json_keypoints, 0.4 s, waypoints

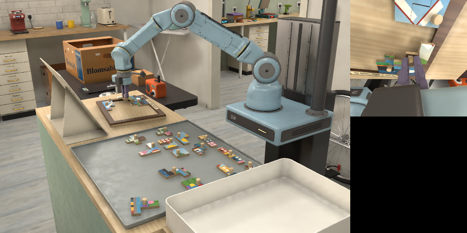R 530 -406 911, -1 0 -100, 22 -98 0, 10. Base. Camera 1135 1109 1417, -46 -81 -36, -86 50 -2
{"arm": {"points": [531.3, -406.8, 1031.0, 527.2, -391.6, 911.1, 533.8, -421.3, 911.0]}, "base": [0.0, 0.0, 0.000]}

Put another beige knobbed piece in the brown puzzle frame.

{"arm": {"points": [531.3, -406.7, 1028.4, 528.3, -396.7, 908.5, 532.7, -416.2, 908.4]}, "base": [0.0, -0.2, 0.000]}
